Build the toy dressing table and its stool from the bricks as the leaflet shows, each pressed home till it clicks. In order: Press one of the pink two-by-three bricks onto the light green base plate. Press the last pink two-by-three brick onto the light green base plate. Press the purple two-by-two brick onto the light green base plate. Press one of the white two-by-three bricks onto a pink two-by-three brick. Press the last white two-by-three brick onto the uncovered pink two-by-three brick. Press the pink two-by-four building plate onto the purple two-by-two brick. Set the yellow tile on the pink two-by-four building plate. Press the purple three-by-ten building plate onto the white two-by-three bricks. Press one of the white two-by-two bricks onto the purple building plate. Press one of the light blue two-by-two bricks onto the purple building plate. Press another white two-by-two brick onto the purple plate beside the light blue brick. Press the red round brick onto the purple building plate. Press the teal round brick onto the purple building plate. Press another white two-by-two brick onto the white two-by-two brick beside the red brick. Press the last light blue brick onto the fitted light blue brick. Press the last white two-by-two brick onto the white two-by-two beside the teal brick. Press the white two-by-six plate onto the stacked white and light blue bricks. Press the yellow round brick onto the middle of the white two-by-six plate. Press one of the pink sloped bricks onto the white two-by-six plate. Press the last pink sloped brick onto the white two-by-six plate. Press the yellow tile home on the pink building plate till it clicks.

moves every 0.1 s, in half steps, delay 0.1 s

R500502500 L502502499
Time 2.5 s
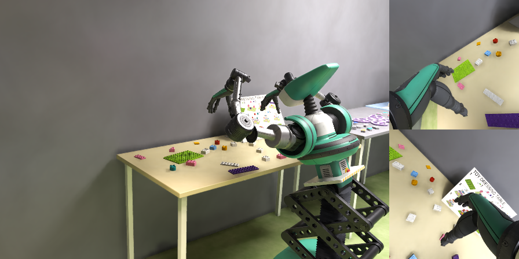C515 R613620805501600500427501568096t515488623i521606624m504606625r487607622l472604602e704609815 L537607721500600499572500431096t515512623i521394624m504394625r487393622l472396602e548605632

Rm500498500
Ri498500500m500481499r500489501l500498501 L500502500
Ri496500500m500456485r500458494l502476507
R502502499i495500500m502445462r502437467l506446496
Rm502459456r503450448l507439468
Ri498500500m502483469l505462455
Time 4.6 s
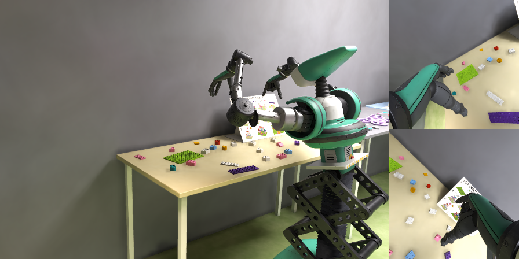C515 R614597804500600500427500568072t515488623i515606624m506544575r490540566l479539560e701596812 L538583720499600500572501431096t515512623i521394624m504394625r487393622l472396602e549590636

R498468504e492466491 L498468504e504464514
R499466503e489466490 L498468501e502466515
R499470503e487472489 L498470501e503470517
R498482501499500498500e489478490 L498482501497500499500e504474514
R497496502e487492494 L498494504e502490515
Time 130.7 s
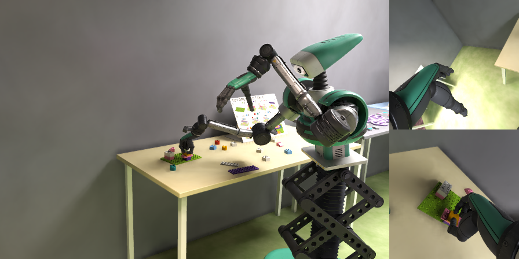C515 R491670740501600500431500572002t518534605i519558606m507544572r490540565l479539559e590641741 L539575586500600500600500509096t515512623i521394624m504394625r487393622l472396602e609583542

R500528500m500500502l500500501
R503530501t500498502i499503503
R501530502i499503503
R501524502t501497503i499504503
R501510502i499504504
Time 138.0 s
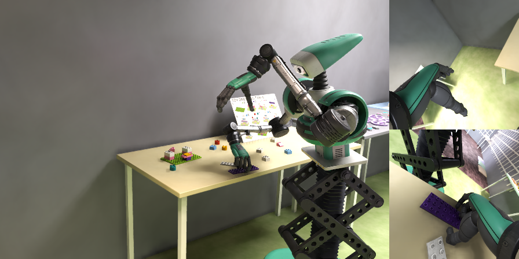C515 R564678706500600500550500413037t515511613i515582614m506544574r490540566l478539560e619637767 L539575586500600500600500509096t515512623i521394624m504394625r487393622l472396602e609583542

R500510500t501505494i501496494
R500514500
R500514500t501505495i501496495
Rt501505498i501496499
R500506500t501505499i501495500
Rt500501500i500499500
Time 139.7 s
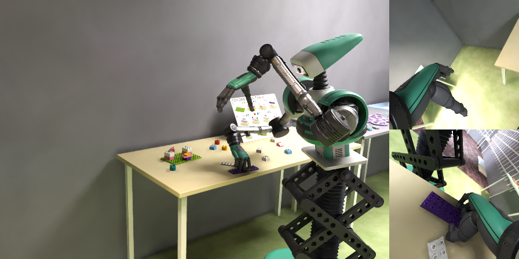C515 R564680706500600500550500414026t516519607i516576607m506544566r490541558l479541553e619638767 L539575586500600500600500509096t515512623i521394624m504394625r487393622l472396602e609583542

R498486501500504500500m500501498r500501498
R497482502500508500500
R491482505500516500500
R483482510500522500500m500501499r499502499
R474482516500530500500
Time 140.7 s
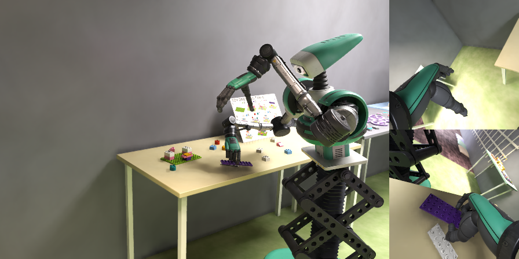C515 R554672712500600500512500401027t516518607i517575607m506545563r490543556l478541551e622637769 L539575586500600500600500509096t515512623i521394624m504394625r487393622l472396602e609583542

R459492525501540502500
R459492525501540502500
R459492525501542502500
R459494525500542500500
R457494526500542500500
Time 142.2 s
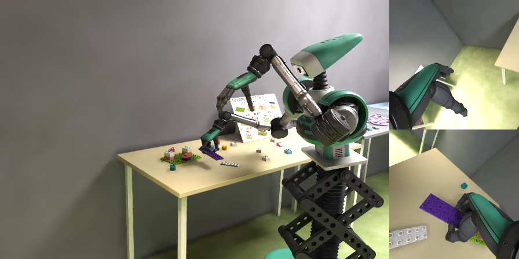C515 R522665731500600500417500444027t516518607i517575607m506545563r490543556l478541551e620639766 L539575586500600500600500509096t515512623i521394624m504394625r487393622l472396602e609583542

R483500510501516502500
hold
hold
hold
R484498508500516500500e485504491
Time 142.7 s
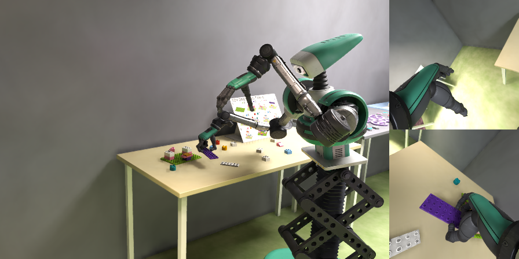C515 R519665733500600501412500453027t516518607i517575607m506545563r490543556l478541551e618639765 L539575586500600500600500509096t515512623i521394624m504394625r487393622l472396602e609583542

R467496518500532500500
R457494526500542500500
R457494526500542500500
R459492525500542500500
R459494525500542500500
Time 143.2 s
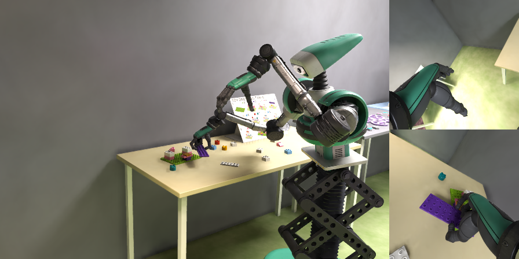C515 R510663738500600500402501480027t516518607i517575607m506545563r490543556l478541551e613640762 L539575586500600500600500509096t515512623i521394624m504394625r487393622l472396602e609583542

R459494525502542499500
R459494525502542499500
R459494525501540502500
R459494525501540502500
R459494525500542500500
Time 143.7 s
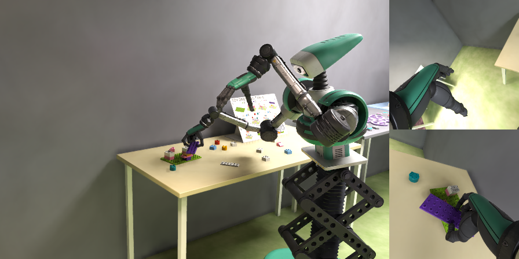C515 R499661744501600500401501517027t516518607i517575607m506545563r490543556l478541551e603640757 L539575586500600500600500509096t515512623i521394624m504394625r487393622l472396602e609583542

R459494525500542500500
R459496525502542499500
R457498526502542499500
R458498523500540500500
R459500525501540502500
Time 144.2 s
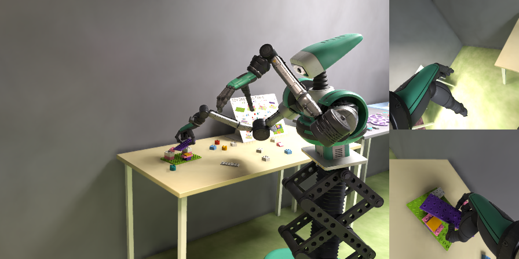C515 R489660751502600500414502551027t516518607i517575607m506545563r490543556l478541551e592637750 L539575586500600500600500509096t515512623i521394624m504394625r487393622l472396602e609583542

R463504520503536501500
R471510518503530501500
R483520510500520500500
R493526504500512500500
R498522501
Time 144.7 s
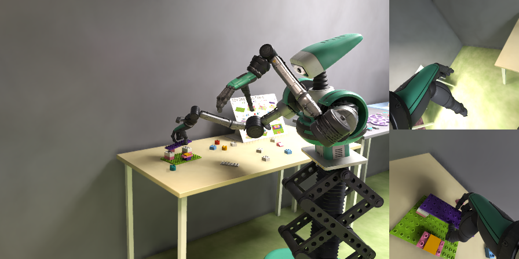C515 R481662755502600500430501571027t516518607i517575607m506545563r490543556l478541551e582632743 L539575586500600500600500509096t515512623i521394624m504394625r487393622l472396602e609583542

R500514500
hold
hold
hold
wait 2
R501508502493500507500
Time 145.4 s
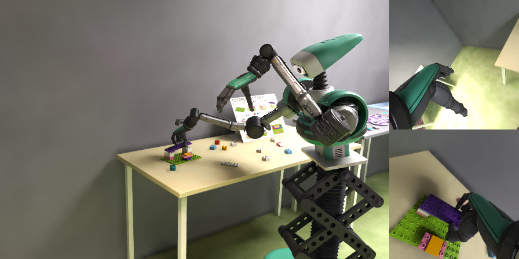C515 R481664755502600500431501572027t516518607i517575607m506545563r490543556l478541551e582632742 L539575586500600500600500509096t515512623i521394624m504394625r487393622l472396602e609583542

R501514502485500514500
R502516503487500513500t500514495i501488497
R501512502491500508500
R500512500
R497512499
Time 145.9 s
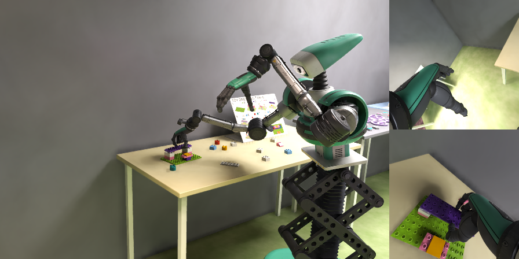C515 R481666755495600492431502572026t516520607i516576608m506545563r490543556l478541551e586635743 L539575586500600500600500509096t515512623i521394624m504394625r487393622l472396602e609583542

R500510500
R501508502
hold
R498508501
R497508499
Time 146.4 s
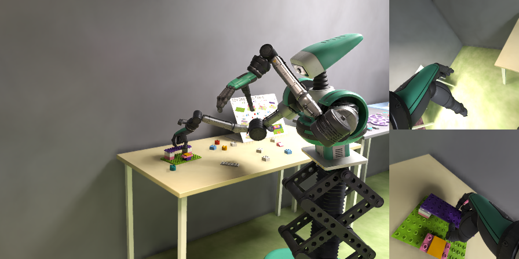C515 R481667755494599492431502572026t516520607i516577609m506545563r490543556l478541551e586635743 L539575586500600500600500509096t515512623i521394624m504394625r487393622l472396602e609583542

R498510497
R501510497
R503510498
hold
R503512501t500511496i502486495
R500516500
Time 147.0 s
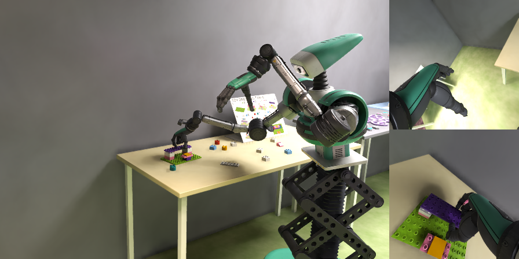C515 R481667755493599492431501572026t516520607i516577608m506545563r490543556l478541551e586636743 L539575586500600500600500509096t515512623i521394624m504394625r487393622l472396602e609583542

R500520500
R500524500
R500528500
hold
hold
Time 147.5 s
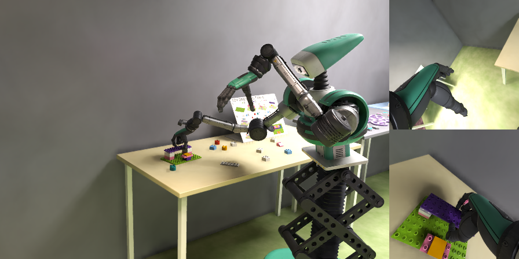C515 R481667755493599492431501572027t516520606i516577607m506545563r490543556l478541551e586636743 L540575586500600500600500509096t515512623i521394624m504394625r487393622l472396602e610583542

R500522500
R500516500
R500514500
hold
hold
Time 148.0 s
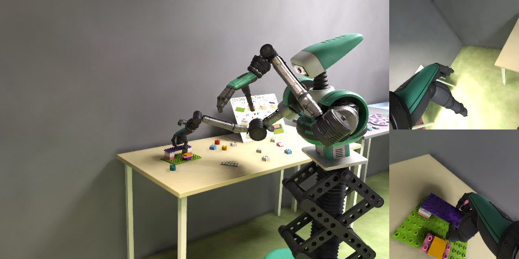C515 R481667755493599492431501572027t516520606i516577607m506545563r490543556l478541551e586636743 L539575586500600500600500509096t515512623i521394624m504394625r487393622l472396602e609583542

R502504499
R502496499
R500490500
R498488501
R500492500
hold
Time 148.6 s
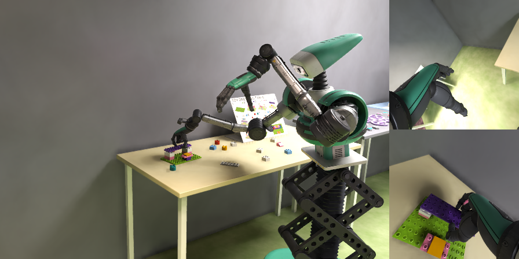C515 R481665755494599492431502572026t516520607i516577608m506545563r490543556l478541551e585635743 L539575586500600500600500509096t515512623i521394624m504394625r487393622l472396602e609583542

hold
hold
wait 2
R502504499500498504500
R503508498501498509500
hold
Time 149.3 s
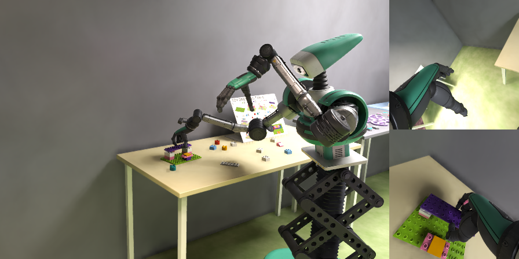C515 R481666754493599492430501571026t516520607i516577608m506545563r490543556l478541551e586635743 L539575586500600500600500509096t515512623i521394624m504394625r487393622l472396602e609583542

R503508501500498504500
R500510500
R500514500
R501510502
hold
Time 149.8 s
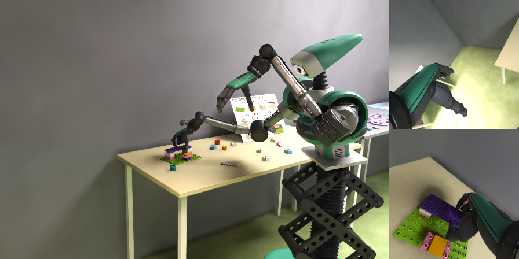C515 R481667754489599492429498571026t516520607i516577608m506545563r490543556l478541551e588637744 L539575586500600500600500509096t515512623i521394624m504394625r487393622l472396602e609583542

R499506503
R497506502
R497506499
R498506497
R501506495
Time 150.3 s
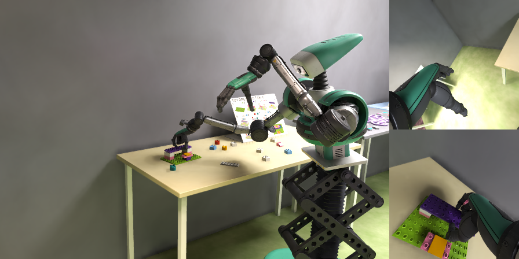C515 R481667755489599492429498571026t516520607i516577608m506545563r490543556l478541551e588637744 L539575586500600500600500509096t515512623i521394624m504394625r487393622l472396602e609583542

R502506496
R502508499
R501510502
R501514502
R501518502
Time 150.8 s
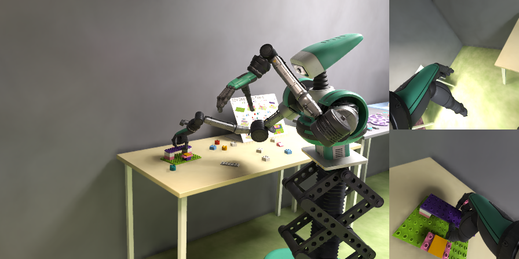C515 R481667754489599492429498571026t516520607i516577608m506545563r490543556l478541551e588637744 L539575586500600500600500509096t515512623i521394624m504394625r487393622l472396602e609583542

R501522502
R500526500
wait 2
R499520503
R499514503
hold
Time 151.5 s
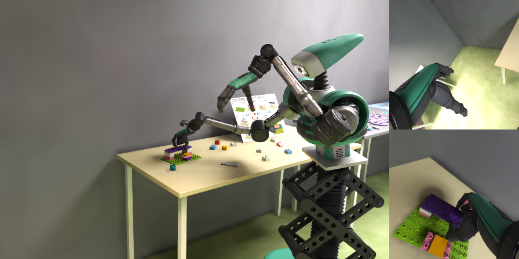C515 R481668754489599492429497571026t516520606i516577607m506545563r490543556l478541551e588638744 L540575586500600500600500509096t515512623i521394624m504394625r487393622l472396602e609583542

hold
R501514502
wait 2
R501512502t499506499i501492499
Rt500501500i500499500
R501510502t499499500i500501500
R500508500t500498501i500502502
R500504500t499498501i499503503
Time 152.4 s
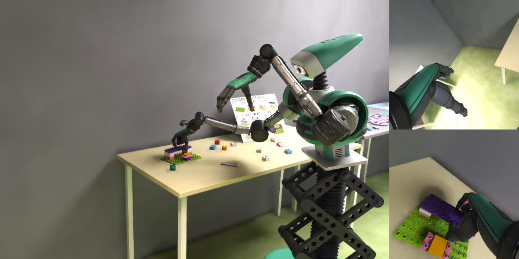C515 R481668754489599492429498571027t516519606i516577607m506545563r490543556l478541551e588638744 L539575586500600500600500509096t515512623i521394624m504394625r487393622l472396602e609583542

R500496500t500497503i499503505
R500484500t499496504i499504506
R500474500t500496504i500501502m500499503r500498502l500499502
R500474500t499497503m500498507r500499504l501497503
R500480500t499498501m500498507r500498507l501498505
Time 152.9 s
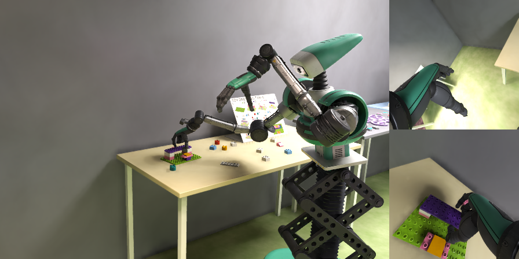C515 R481665754490599492429499571035t516514610i515583614m506545563r490543556l478541552e588637744 L539575586500600500600500509096t515512623i521394624m504394625r487393622l472396602e609583542

Rm500499507l500500504
Rt500499500m500500505r500500504l500500503
Rr500500502
Rr500500502l501500502
Rm500500501
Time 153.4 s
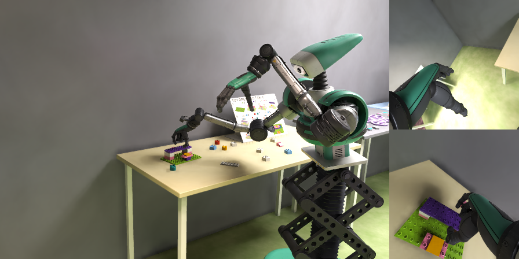C515 R481662754490599492429499571035t515512612i515581613m506543574r490541564l478539558e587636744 L539575586500600500600500509096t515512623i521394624m504394625r487393622l472396602e609583542

R495502496t501506495i501495495r500499502l501500502
R487502489501500497500t502511495i502489495l500500501
R475504478504502495500t502511496i502489497
R463506466506502491500t501509498i501490499
R455508457508500490500t501508500i500495500
R450506456507500489500t500505500
